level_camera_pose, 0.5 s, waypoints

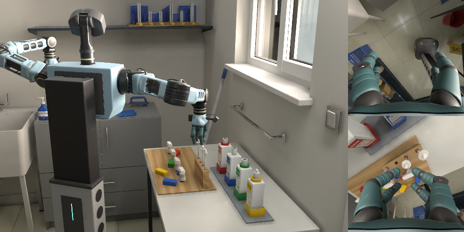R 117 614 1681, 0 100 0, -33 0 -94, 22, tips 19 -19 131, 19 19 131, -19 19 131, -19 -19 131. L -688 404 2080, 0 100 0, 95 0 -31, 112, tips 19 66 131, 19 -66 131, -19 -66 131, -19 66 131. Base. Camera 840, 0 28 96, 100 0 0
R529653670500600500467500406022t500500500i500500500m500500500r500500500 L328601770500600500595500469112t500500500i500500500m500500500r500500500 B500500500

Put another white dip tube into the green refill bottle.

R529660670500600500467500406022
